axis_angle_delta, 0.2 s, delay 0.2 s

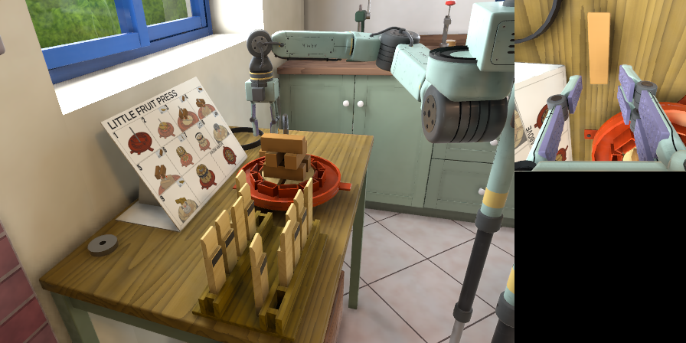R 696 -226 873, -1 2 -100, -100 -6 0, 43. Base. Camera 329 721 1259, 35 -82 -46, -93 -36 -7

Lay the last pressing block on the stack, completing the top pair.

position: 0.2 -0.4 -0.5; rotation: -0.66 -0.74 -0.12 0.5
